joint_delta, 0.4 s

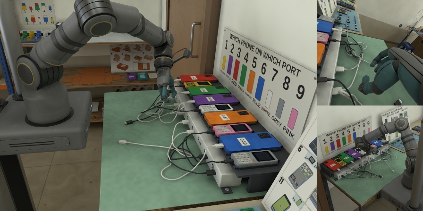R joints 35 48 67 104 109 -100 3, 460 -18 114, 31 -20 -93, -54 -84 0, 16, tips 14 20 90, 14 59 91, 5 37 63. Torso joints 565. Base. Camera 297 -776 502, 14 88 -46, 99 -15 1

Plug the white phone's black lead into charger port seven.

R433496423426640464635501t499499501i500500500m500500500 B500500500
